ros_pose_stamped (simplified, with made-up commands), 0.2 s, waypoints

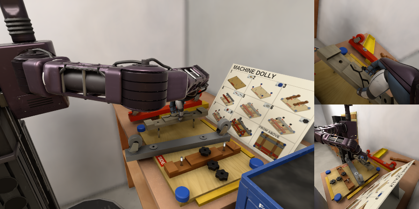R 482 -196 97, -5 1 -100, 11 99 0, 37, tips 13 15 105, 18 65 105, 3 65 106, -11 65 102, -23 61 92. Base. Camera 120 -725 435, 42 81 -41, 87 -49 -7
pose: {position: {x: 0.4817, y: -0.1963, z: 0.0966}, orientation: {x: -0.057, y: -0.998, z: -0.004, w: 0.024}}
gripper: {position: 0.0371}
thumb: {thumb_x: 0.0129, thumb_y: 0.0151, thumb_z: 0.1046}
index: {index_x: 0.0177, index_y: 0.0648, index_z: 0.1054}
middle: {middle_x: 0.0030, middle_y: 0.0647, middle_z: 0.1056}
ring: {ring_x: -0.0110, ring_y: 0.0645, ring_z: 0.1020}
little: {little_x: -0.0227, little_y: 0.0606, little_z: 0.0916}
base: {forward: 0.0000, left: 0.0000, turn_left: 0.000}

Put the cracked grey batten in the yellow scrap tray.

pose: {position: {x: 0.4816, y: -0.1959, z: 0.1012}, orientation: {x: -0.057, y: -0.998, z: -0.004, w: 0.025}}
gripper: {position: 0.0223}
thumb: {thumb_x: 0.0138, thumb_y: 0.0371, thumb_z: 0.0993}
index: {index_x: 0.0168, index_y: 0.0521, index_z: 0.1033}
middle: {middle_x: 0.0033, middle_y: 0.0573, middle_z: 0.1040}
ring: {ring_x: -0.0107, ring_y: 0.0617, ring_z: 0.1015}
little: {little_x: -0.0227, little_y: 0.0604, little_z: 0.0916}
